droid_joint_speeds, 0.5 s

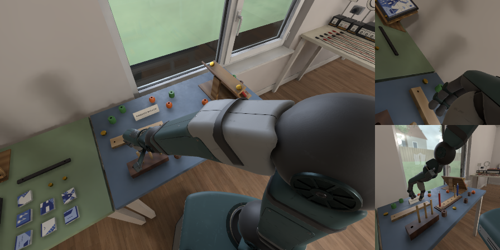R joints -61 6 134 -6 0, 275 427 975, 8 15 -99, 47 87 17, 25, tips 15 27 124, 24 67 126, 6 67 125. Torso joints 588. Base. Camera 12 183 1530, 58 8 -81, 13 -99 0

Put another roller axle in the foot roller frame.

[-0.01, 0.01, 0.00, -0.01, 0.01, 0.73, 0.000, 0.000, 0.000, 0.000, 0.000, 0.000, 0.000, 0.000, 0.000, 0.000, 0.000, 0.000, 0.000]
